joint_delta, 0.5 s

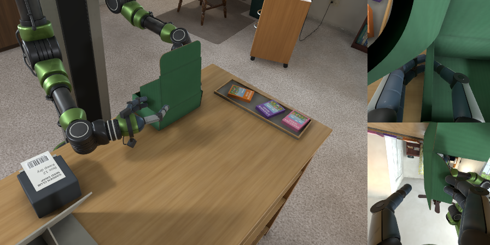R joints 14 3 79 99 -76 157, 493 -87 144, -15 99 -6, -96 -16 -25, 67, tips 0 -44 146, 12 41 146, -12 38 146. L joints 5 -23 110 55 -60 49, 462 161 25, 72 -3 -69, -3 -100 1, 4, tips 0 10 145, 12 -12 146, -12 -12 146. Torso joints 693. Base. Camera 1005 -579 746, -45 57 -68, 73 68 9

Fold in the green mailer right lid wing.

R446397616528648486482t500509500i500490501m500491501 L503499476525517457496t500489495i500509497m500509497 T499 B500500500
